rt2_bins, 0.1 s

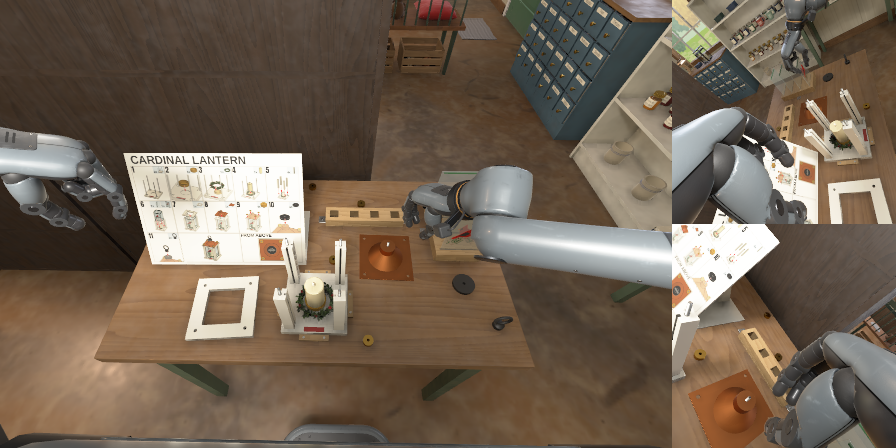R 515 -164 1077, -1 1 -100, 89 46 0, 22, tips 17 28 123, 25 66 125, 6 67 124, -13 40 67. L 386 331 1271, 0 0 -100, -50 86 0, 20, tips 17 -21 123, 26 -72 124, 6 -43 75, -13 -40 67. Base. Head 1 53. Camera 124 1 1599, 60 1 -80, 2 -100 0

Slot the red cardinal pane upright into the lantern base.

0 136 110 125 127 128 114 190 128 128 128 128 128 128 128 128 128 128 128 128 128 128 128 128 128 128 201 128 128 128 128 128 128 128 128 128 128 128 128 128 128 128 128 128
